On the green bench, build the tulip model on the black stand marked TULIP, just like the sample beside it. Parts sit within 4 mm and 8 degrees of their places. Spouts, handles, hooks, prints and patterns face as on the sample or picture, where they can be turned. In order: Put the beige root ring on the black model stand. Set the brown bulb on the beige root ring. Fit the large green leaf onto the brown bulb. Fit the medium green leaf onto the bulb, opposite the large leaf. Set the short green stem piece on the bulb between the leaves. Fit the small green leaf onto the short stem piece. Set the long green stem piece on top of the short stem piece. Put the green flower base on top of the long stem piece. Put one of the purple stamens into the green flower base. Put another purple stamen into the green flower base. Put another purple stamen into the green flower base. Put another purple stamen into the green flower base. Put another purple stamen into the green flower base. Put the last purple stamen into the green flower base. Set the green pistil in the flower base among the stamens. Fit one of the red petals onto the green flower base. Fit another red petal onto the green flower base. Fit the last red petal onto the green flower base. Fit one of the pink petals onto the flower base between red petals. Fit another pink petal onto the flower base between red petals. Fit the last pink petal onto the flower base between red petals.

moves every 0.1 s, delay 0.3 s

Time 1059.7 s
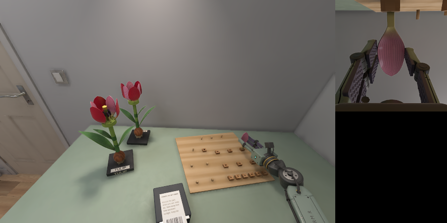C532 R610629379487514598401497487043e587622234 E514531

hold
R500504500
R500507500
hold
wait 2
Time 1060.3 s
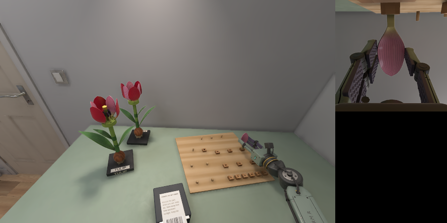C532 R610630379487514598401497487043e586623234 E514531

R500500500500500500516
hold
hold
hold
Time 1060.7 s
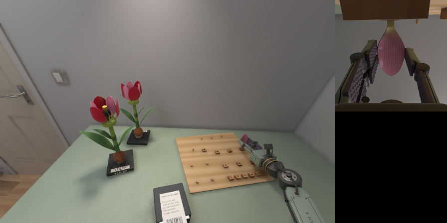C532 R610632379487514598401497487043e586624234 E514531

hold
hold
hold
hold
